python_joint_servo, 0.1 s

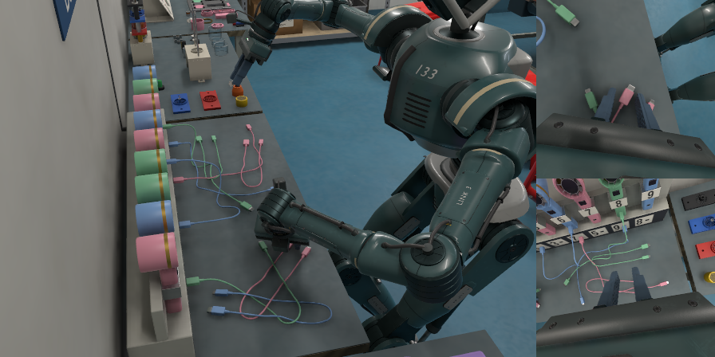R joints 65 83 -49 126 76 -82 42, 435 -349 221, 52 0 -86, 0 -100 0, 23. L joints 65 43 -82 100 99 -69 -65, 404 90 15, -22 -47 -86, -91 42 0, 35. Torso joints 315. Base. Camera 627 926 791, -17 -80 -57, -98 22 -1
right.servo_j([1.132, 1.442, -0.852, 2.207, 1.330, -1.427, 0.738])
right.gripper.move(0.023)
left.servo_j([1.135, 0.747, -1.430, 1.737, 1.724, -1.208, -1.138])
left.gripper.move(0.035)
torso.move(0.315)
base.move(0.000, 0.000, 0.000)

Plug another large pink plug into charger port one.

left.servo_j([1.140, 0.748, -1.439, 1.737, 1.727, -1.202, -1.139])
left.gripper.move(0.000)
